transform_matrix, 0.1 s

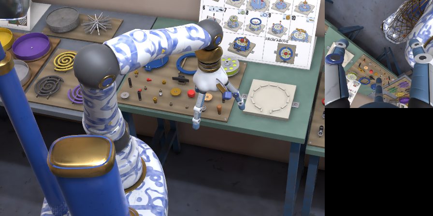R 172 -273 240, 0 0 -100, 3 100 0, 142, tips 0 -82 147, 71 41 147, -71 41 147. Base. Camera -878 -301 1317, 69 11 -71, 5 -99 -10
matrix: -0.999 0.033 -0.001 0.172 0.033 0.999 0.000 -0.273 0.001 0.000 -1.000 0.240; gripper: 0.142; thumb: 0.000 -0.082 0.147; index: 0.071 0.041 0.147; middle: -0.071 0.041 0.147
base: 0.000 0.000 0.000

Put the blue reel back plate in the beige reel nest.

matrix: -0.989 0.146 -0.001 0.205 0.146 0.989 0.000 -0.253 0.001 0.000 -1.000 0.240
